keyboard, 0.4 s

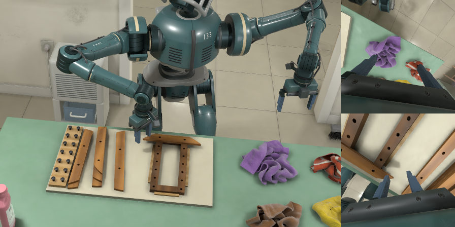R -21 1356 1414, 1 100 0, -68 1 -73, 46. L 544 1201 1450, 0 100 0, 98 0 18, 110. Base. Camera 2218, 4 66 75, 100 -6 0

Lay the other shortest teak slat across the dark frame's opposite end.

R> a59 s20 e16
